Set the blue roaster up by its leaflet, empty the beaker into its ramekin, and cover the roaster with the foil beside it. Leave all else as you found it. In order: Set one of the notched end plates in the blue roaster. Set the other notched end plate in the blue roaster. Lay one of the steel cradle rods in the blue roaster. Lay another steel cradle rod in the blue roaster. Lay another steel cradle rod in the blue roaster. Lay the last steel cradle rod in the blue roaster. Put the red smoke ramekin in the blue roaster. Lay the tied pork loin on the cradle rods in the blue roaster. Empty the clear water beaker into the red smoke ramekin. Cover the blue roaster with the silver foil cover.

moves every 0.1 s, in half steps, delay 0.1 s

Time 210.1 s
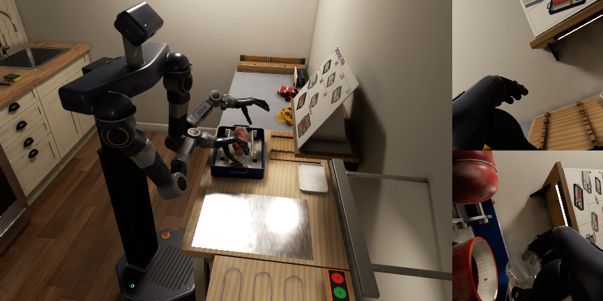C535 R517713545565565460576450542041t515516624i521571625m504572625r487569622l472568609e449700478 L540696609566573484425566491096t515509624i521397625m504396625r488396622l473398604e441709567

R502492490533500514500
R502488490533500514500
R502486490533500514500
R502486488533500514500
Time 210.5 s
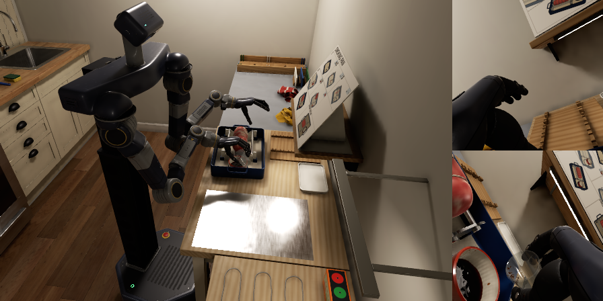C535 R518712544556580479582451529041t515516624i521571625m504572625r487569622l472568609e445702474 L540696610566573484425566491096t515509624i521397625m504396625r488396622l473398604e441709567

R502484490533500514500
R501486492532500516500e490504486
R501488492530500516500e490504486
R502490490531500514500e485506488
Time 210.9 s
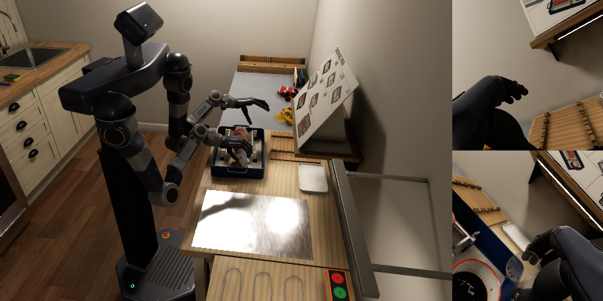C535 R518710543545589500588455517041t515516624i521571625m504572625r487569622l472568609e442703471 L540696609566573484425566491096t515509624i521397625m504396625r488396622l473398604e441709567

R501490492533500514500e483506489
R498492493533500514500e482506491
R498494493533500514500
R500496494533500514500
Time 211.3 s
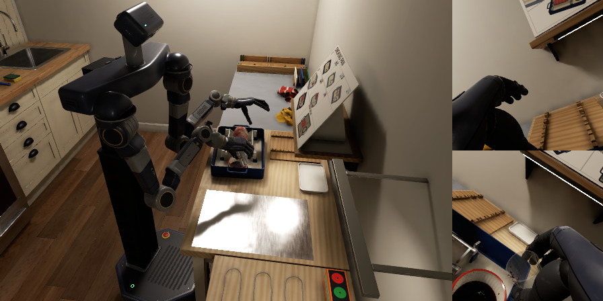C535 R518708542535591523592463507041t515516624i521571625m504572625r487569622l472568609e438705468 L540696609566573484425566491096t515509624i521397625m504396625r488396622l473398604e441709567

R500498496533500514500
R500498496533500514500
R497500497532500516500
R499500497532502516500
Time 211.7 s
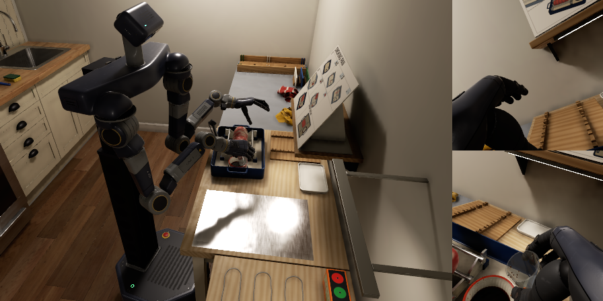C535 R519708542524585546596473499041t515516624i521571625m504572625r487569622l472568609e433706467 L540696609566573484425566491096t515509624i521397625m504396625r488396622l473398604e441710567

R501500496533502514500
R508500495532504512500
R533498491527514508500
R559496486521524506500
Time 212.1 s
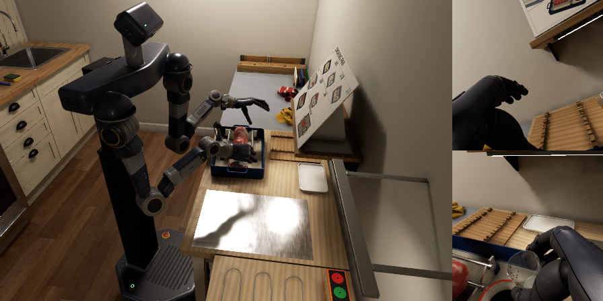C535 R520707542518574565598485490041t515516624i521571625m504572625r487569622l472568609e429707466 L540696609566573484425566491096t515509624i521397625m504396625r488396622l473398604e441710567

R575494483516530502500
R582494481515532501500
R579496483513534500500
R572500484513534500500
